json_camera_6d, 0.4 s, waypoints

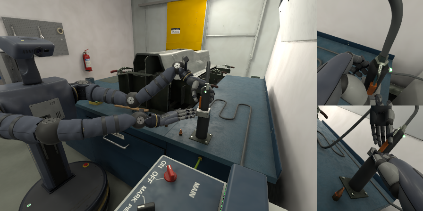R 108 103 715, 63 61 48, 71 -70 -4, 28, tips 56 104 74, 27 140 101, 4 154 101, -17 144 98, -40 123 85. L 215 -28 693, 2 93 -37, -100 1 -3, 55, tips 15 -12 124, 21 -81 125, 4 -82 125, -12 -82 121, -28 -85 109. Camera 463, 1 -92 -40
{"right": {"position": [0.108, 0.103, 0.715], "rotation": [-0.308, -0.367, 0.878, 0.712, -0.700, -0.043], "gripper": 0.028, "thumb": [0.056, 0.104, 0.074], "index": [0.027, 0.140, 0.101], "middle": [0.004, 0.154, 0.101], "ring": [-0.017, 0.144, 0.098], "little": [-0.040, 0.123, 0.085]}, "left": {"position": [0.215, -0.028, 0.693], "rotation": [0.029, -0.369, -0.929, -0.999, 0.009, -0.035], "gripper": 0.055, "thumb": [0.015, -0.012, 0.124], "index": [0.021, -0.081, 0.125], "middle": [0.004, -0.082, 0.125], "ring": [-0.012, -0.082, 0.121], "little": [-0.028, -0.085, 0.109]}}

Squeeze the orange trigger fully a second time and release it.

{"right": {"position": [0.106, 0.109, 0.717], "rotation": [-0.306, -0.370, 0.877, 0.730, -0.682, -0.033], "gripper": 0.014, "thumb": [0.056, 0.104, 0.075], "index": [0.027, 0.144, 0.096], "middle": [0.005, 0.141, 0.114], "ring": [-0.017, 0.144, 0.098], "little": [-0.040, 0.123, 0.085]}, "left": {"position": [0.212, -0.027, 0.694], "rotation": [0.024, -0.369, -0.929, -1.000, 0.006, -0.029], "gripper": 0.039, "thumb": [0.015, -0.026, 0.123], "index": [0.020, -0.074, 0.124], "middle": [0.004, -0.078, 0.124], "ring": [-0.012, -0.076, 0.121], "little": [-0.028, -0.078, 0.109]}}
